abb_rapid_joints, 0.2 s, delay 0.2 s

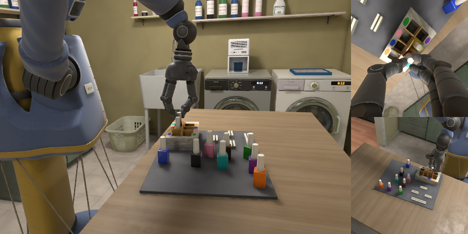R joints -27 137 40 131 -68 36 -41, 529 -306 102, -11 -5 -99, -91 -40 13, 5, tips 0 -15 176, 15 15 178, -15 10 177. Torso joints 488. Base. Camera 506 -1176 348, 1 96 -29, 100 -2 -3
MoveAbsJ [-27.2,137.0,39.7,131.3,-67.7,36.1,-40.8], vmax, fine, tool0;
g_MoveTo 4.8;
Set_thumb [0.0,-14.6,176.3];
Set_index [15.2,15.2,178.0];
Set_middle [-15.2,10.2,176.7];
Set_torso [487.6];
Set_base [0.0,0.0,0.0];

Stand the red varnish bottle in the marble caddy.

MoveAbsJ [-27.7,136.9,39.4,131.6,-67.2,35.2,-40.5], vmax, fine, tool0;
g_MoveTo 0.0;
Set_thumb [0.0,-11.4,175.3];
Set_index [15.2,11.2,177.0];
Set_middle [-15.2,10.4,176.8];
